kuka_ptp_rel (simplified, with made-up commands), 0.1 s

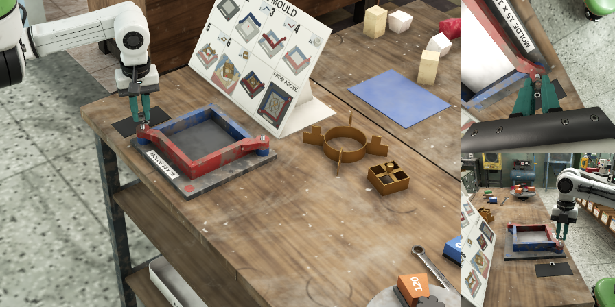R joints -83 61 90 110 -62 -99 -93, 692 151 98, 0 0 -100, -93 36 0, 16. Torso joints 526. Base. Camera 30 -1167 1164, 44 63 -63, 81 -58 -1

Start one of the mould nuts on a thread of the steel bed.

PTP_REL {A1 0.05, A2 0.01, A3 -0.01, A4 -0.01, A5 0.03, A6 -0.03, A7 -0.14}
GRIP(0.3)
